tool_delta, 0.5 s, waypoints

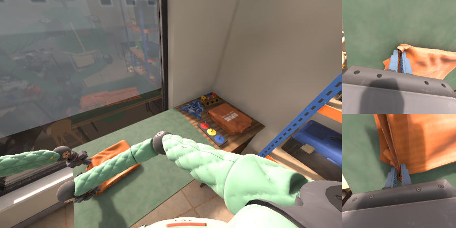R -454 859 214, 11 96 25, 75 -24 62, 12. L -594 861 392, 23 95 18, 74 -30 60, 8. Base. Head -12 43. Camera 879, 1 69 73, 100 -1 0

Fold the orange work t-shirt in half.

R500501501507534502503 L500500501500500500501 B500500500 E500500
